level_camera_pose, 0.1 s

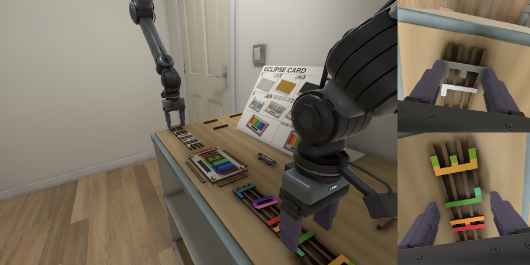R 164 296 242, 0 100 0, -90 0 -43, 74. L -133 304 866, 0 100 0, 90 0 43, 59. Base. Camera 348, -3 38 92, 100 8 0
R541574310500600500410500457074 L467576466500600500590500543059 B500500500

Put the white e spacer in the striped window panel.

L471574458500600500590500543049
